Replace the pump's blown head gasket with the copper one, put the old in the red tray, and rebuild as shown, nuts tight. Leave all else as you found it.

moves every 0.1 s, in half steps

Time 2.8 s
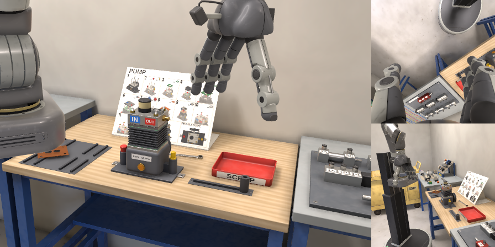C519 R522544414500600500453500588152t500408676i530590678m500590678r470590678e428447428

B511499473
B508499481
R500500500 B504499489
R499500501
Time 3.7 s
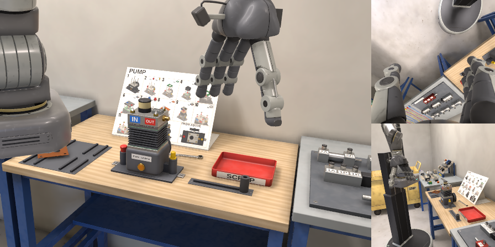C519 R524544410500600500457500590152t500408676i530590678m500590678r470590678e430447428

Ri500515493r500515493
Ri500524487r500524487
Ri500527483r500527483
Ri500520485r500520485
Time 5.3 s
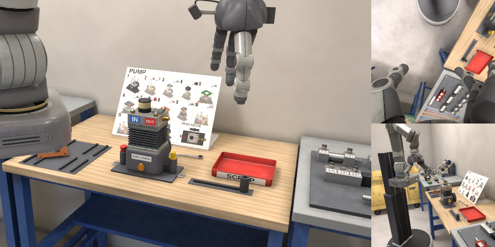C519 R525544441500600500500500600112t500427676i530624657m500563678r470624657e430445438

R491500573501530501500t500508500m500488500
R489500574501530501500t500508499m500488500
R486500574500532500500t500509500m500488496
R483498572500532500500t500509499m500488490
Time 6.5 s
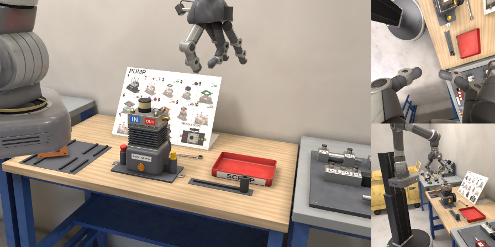C519 R512546489500600499568500573035t500464660i530624657m500522660r470624657e427444450

R466524558501530501500t500507498
R466530558501530501500t500505500e510502501
R466532555501528499500t500505501
R463534553501528499500t500507500
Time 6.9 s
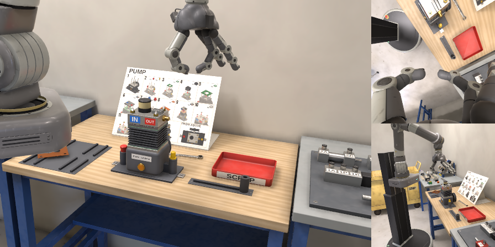C519 R504552502500600499583500556025t500472658i530624657m500520660r470624657e428444452

R460534553501528501500
R461536551501530501500t500501499i500500501m500498499r500500501
R460536550501530499500t500503498i500497503m500493496r500497503
R455534549501528499500t500500499i500500501m500498499r500500501
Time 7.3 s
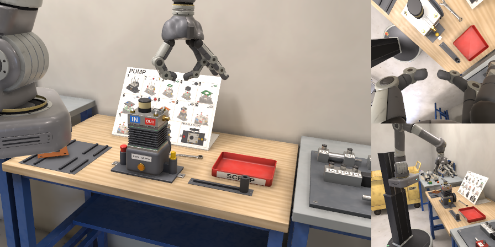C519 R495560513500600500594500535018t500476657i530624657m500518659r470624657e431445454

R454534547500528500500t500503499i500496504m500496498r500496504
R457536544500528500500t500501501i500501499m500504502r500501499
R458534543503528500500
R461528537503524500500
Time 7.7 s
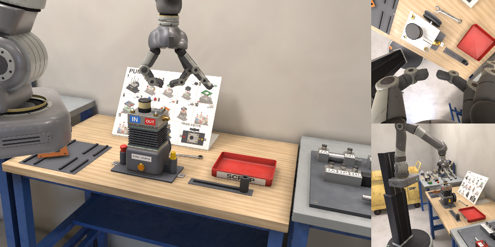C519 R485568524500600500599500514017t500478657i530622660m500518659r470622660e434446458

R469522528500520500500i500504497r500504497
R480516519500514500500
R488510510501506501500i500502498r500502498
R494504503501502501500
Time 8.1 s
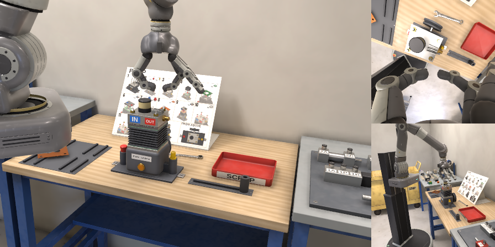C519 R480572529500600500600500503019t500478658i530625657m500520660r470625657e436447460

R499500501
hold
hold
hold
hold
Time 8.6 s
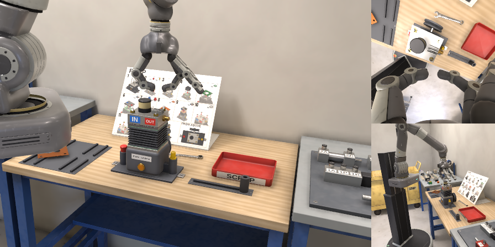C519 R480572529500600500600500503019t500478658i530625657m500520660r470625657e437447460

hold
R497512500
R496526499500500497500
R494540500e523508505
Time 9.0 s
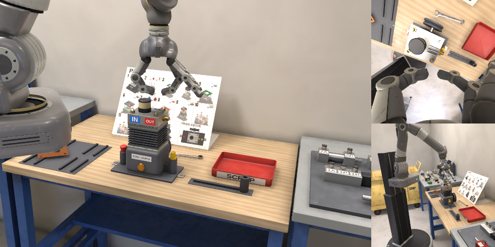C519 R480576529501600500600499503019t500478658i530625657m500520660r470625657e438447461

R493550502500500497500e533512508
R494554500500500497500e532514513
R494548500
R496536502501500499500
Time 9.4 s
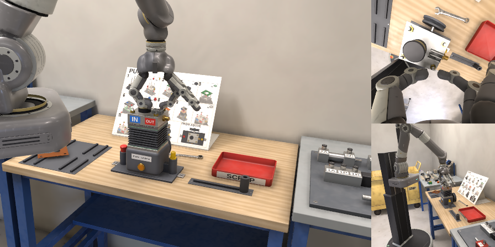C519 R478587529502600499600498503019t500478658i530625657m500520660r470625657e445451464

R500528500
R500520500
R500514500
hold
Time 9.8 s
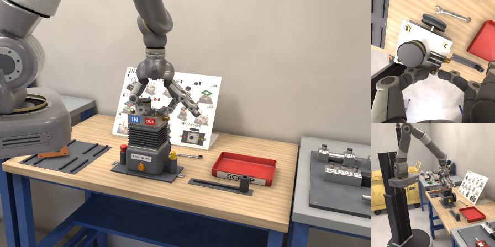C519 R478591529502600500600498503019t500478658i530625657m500520660r470625657e448452465

R500502500
hold
hold
R500500500
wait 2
R510500512500498503500
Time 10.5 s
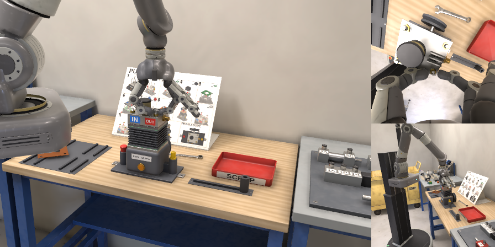C519 R478592530502600500600498503019t500478658i530625657m500520660r470625657e448452465

R521500519499498504500
R514500497500500503500
R506500473
R518498465t500503499
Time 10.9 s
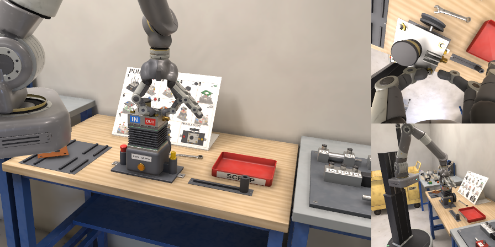C519 R481591528500600500600500503021t500475659i530625657m500520660r470625657e450453465

R530500473500500500500
R506502473t500505498
R468500470t500507497
R447500492t500503499
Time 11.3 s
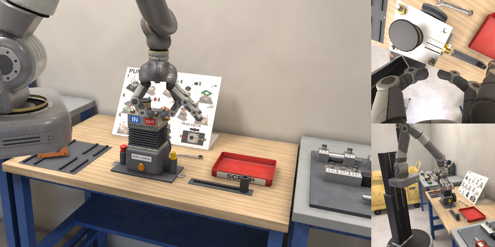C519 R478591522500600500600500503018t500478658i530625657m500520660r470625657e447451462

R456500522t500501500e493498510
R484502529t500499500
R511500521t500499500
R512500525
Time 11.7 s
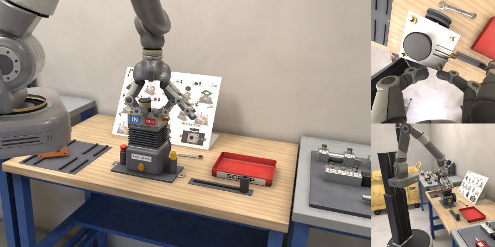C519 R475592526500600499600500502016t500478658i530625657m500517658r470625657e447452464

R511500535m500503502
R523498543
R530500538m500502502
R521502495m500500501
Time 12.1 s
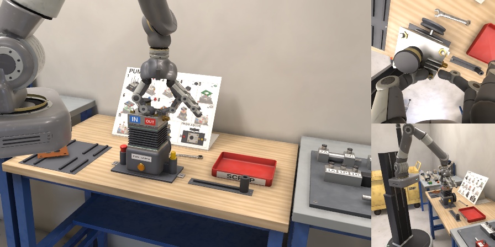C519 R480592532500600500600500503020t500478658i530625657m500521661r470625657e452454466

R510498463m500500499
R519500461m500499499
R530500476
R506502473t500504499
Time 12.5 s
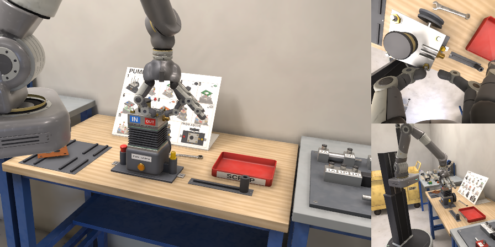C519 R483592525500600500600500503024t500474659i530625657m500520660r470625657e451453463

R469500469t500507498
R449500491t500504499
R456500522t500501500
R486500528
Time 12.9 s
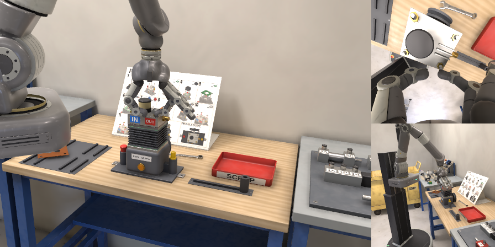C519 R474592525500600500600500503019t500478658i530625657m500520660r470625657e446451463

R511500521
R512500525
R509502532
R518500530e527514509
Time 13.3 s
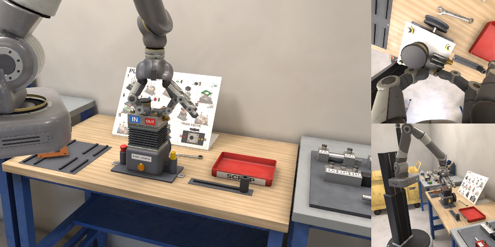C519 R477592531500600500600500503019t500478658i530625657m500521660r470625657e449452466

R530500514m500498500
R524500489
R509500470
R520500467
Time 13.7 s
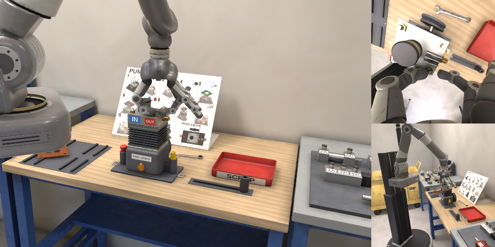C519 R480591528500600500600500503020t500476659i530625657m500520660r470625657e451453465

R531500472t500502499
R507502471t500504498m500501500
R469502472t500505497
R447500492t500502499
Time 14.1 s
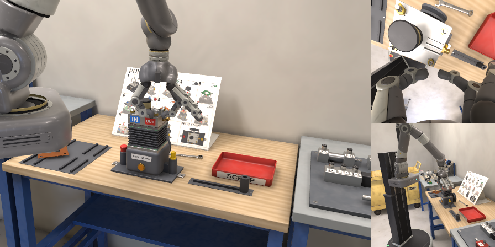C519 R478592523500600500600500503019t500478657i530625657m500520660r470625657e448451462

R454498520
R486500528
R511502521
R512500525
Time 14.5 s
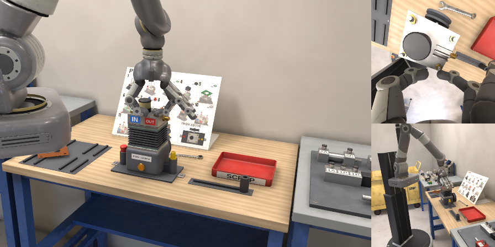C519 R476592526500600500600500502017t500478658i530625657m500518659r470625657e447451464

R511500535
R523498543501498496500
R533498547503496494500m500504502
R520504502
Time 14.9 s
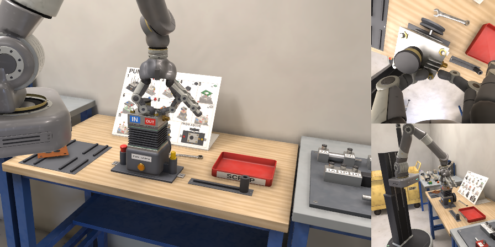C519 R480592533502600500600498503019t500478658i530625657m500520660r470625657e450453467

R511498464501500499500e495494479
R520498464m500499500
R531502475
R506502476
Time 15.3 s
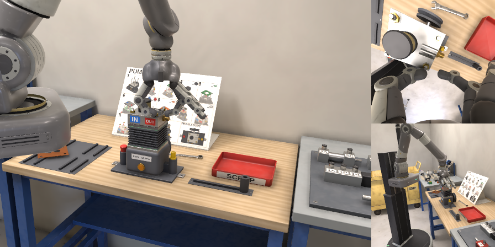C519 R483592525502600500600498503021t500475658i530625657m500520660r470625657e450453463

R469500477t500504499
R442500496
R446498518499500499500t500501500
R481500521
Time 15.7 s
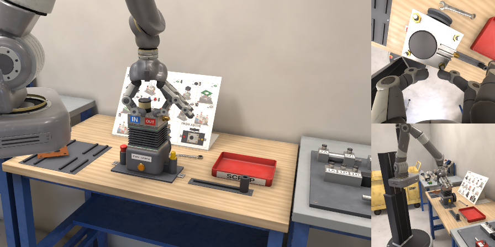C519 R473591525503600500600497503019t500478658i530625657m500520660r470625657e444450464

R513500515
R521502525m500502501
R516502533
R516502530m500506504
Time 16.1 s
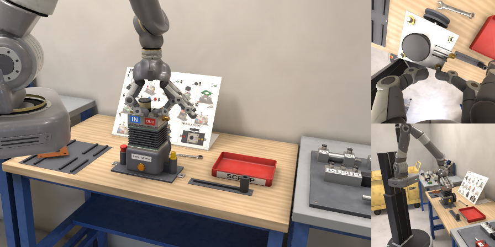C519 R476592526502600499600498501013t500478658i530625657m500514657r470625657e447451465

R518500527m500508505
R517500526m500511506
Rm500514507
Rt500499500m500516508
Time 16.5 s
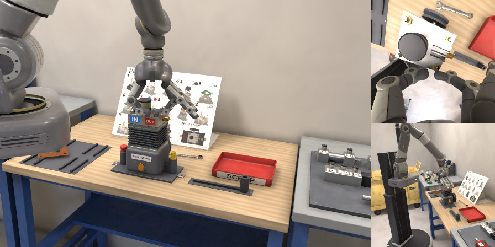C519 R477592526502600499600498502011t500478658i530625657m500512656r470625657e447452465

Rm500517508
R510500525m500518508
R503502508m500503501
Rm500494497
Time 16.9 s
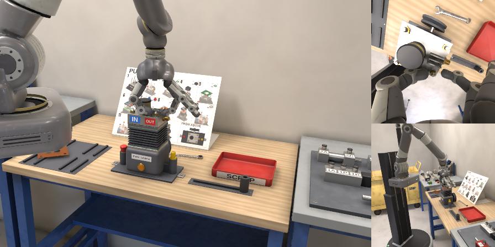C519 R478592530503600500600497503027t500478658i530625657m500527663r470625657e448452466

R501498496m500492496
hold
hold
R499500499
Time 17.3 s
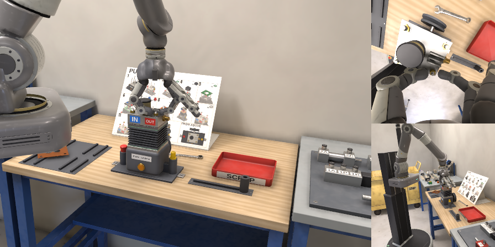C519 R478592529503600500600497503020t500477658i530625657m500521660r470625657e448452466

hold
hold
hold
R512500511
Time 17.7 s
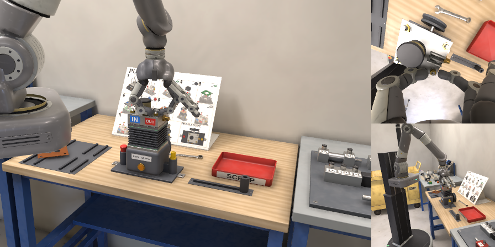C519 R478592530503600500600497503020t500477658i530625657m500521660r470625657e448452466

R521500519
R515500498
R506500470t500501500
R520500464e502498477
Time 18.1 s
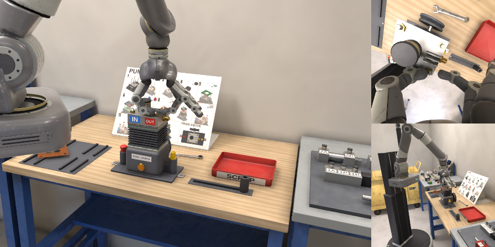C519 R481591528503600500600497503022t500475659i530625657m500521660r470625657e449453466

R531500475t500503499
R505502477t500504499
R465502479t500505498
R442500496t500503499
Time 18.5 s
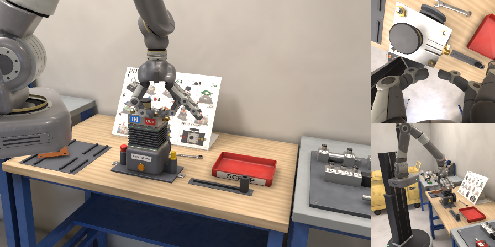C519 R478592523503600500600497503019t500478658i530625657m500521660r470625657e447451462

R447498517t500501500
R481500521t500499500
R513502515
R520502526t500499500
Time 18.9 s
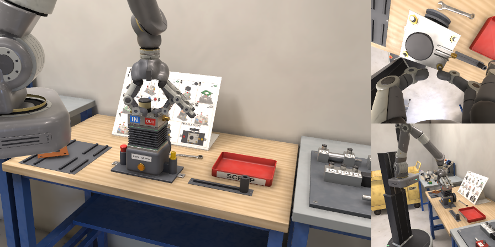C519 R475591526503600500600497502017t500478658i530625657m500518658r470625657e445451464

R517502535
R525502541m500503503
R535500545m500505505
R527498530m500508506
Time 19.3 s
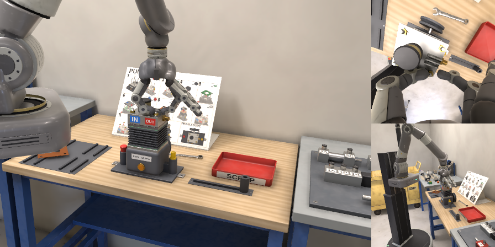C519 R480592532503600500600497503019t500477658i530625657m500520661r470625657e449453466

R510502477m500502501
R519498461m500500499
R533500470t500502500
R507504477t500503499m500499499
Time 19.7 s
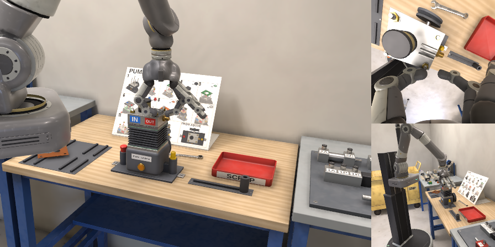C519 R483591525503600500600497503022t500475658i530625657m500520661r470625657e449453464

R468502479t500504499e477486484
R442500496
R447498517t500501500
R483500522
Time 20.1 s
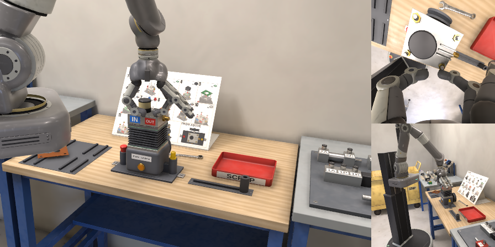C519 R473591525503600499600497503019t500478658i530625657m500520660r470625657e445450463

R513500515
R520502526
R517502535m500503502
R526502543m500505504
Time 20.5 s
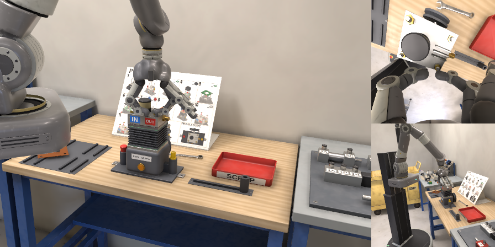C519 R476592526502600499600498501012t500478658i530625657m500513656r470625657e447452465

R538500548m500508505
R531498531t500499500m500512506
R521496516m500517508
R522502482t500501500m500504502
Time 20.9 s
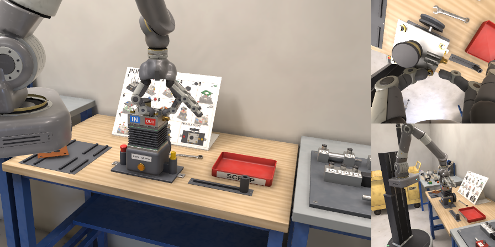C519 R480591529503600500600497504025t500476658i530625657m500524662r470625657e449453465

R534500472m500498499
R509502470
R471504476t500505499
R443500497t500503499m500499499
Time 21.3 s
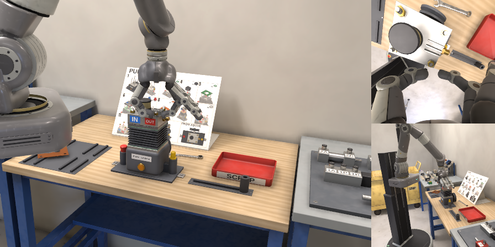C519 R478592523503600500600497503020t500478658i530625657m500521661r470625657e447451462

R447498517t500501500
R481500521
R515502516t500499500
R520502526m500499500
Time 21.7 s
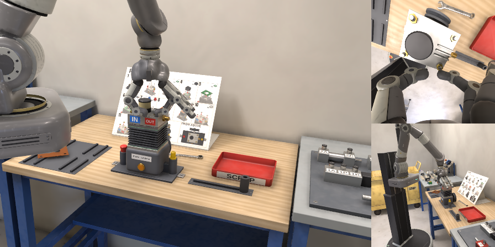C519 R475591526503600500600497502018t500478658i530625657m500519658r470625657e445450464

R517502537m500501502e530516509
R523502540e534518510
R531502523
R524500489
